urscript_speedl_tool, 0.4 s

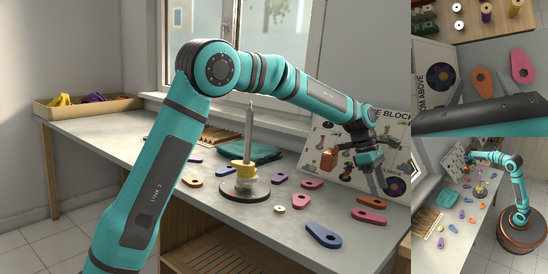R 544 410 897, 31 91 -29, -67 -1 -74, 73. Base. Camera 467, 1 28 96, 100 -3 0

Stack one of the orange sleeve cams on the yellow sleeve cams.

speedl(in_tool([-0.034, -0.002, 0.074, -0.02, 0.00, 0.05]), a=5)
rq_move(86)
set_base([0.000, 0.000, 0.000])
